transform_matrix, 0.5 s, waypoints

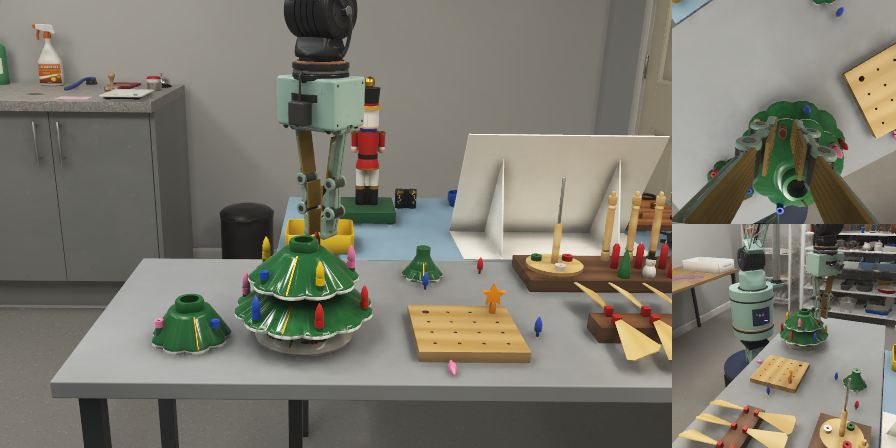R 740 -22 170, 0 0 -100, -5 -100 0, 22. Base. Camera -134 -677 513, 78 55 -30, 58 -81 1
matrix: 0.999 -0.047 0.003 0.740 -0.047 -0.999 -0.004 -0.022 0.003 0.003 -1.000 0.170; gripper: 0.022
base: 0.000 0.000 0.000

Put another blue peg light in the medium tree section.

matrix: 0.899 -0.438 0.003 0.783 -0.438 -0.899 -0.002 -0.122 0.004 0.000 -1.000 0.170; gripper: 0.025
